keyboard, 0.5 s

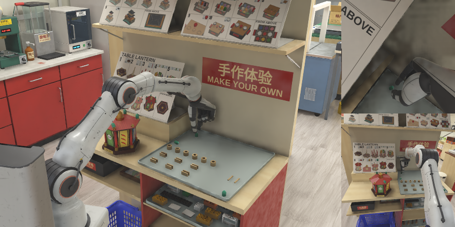R 131 774 1624, -2 100 -2, 55 3 84, 6, tips 21 47 176, 22 86 178, 9 62 106, -14 57 94, -30 55 85. Base. Camera 831, 0 39 92, 100 0 0

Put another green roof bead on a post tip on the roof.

> d1 f4 w2
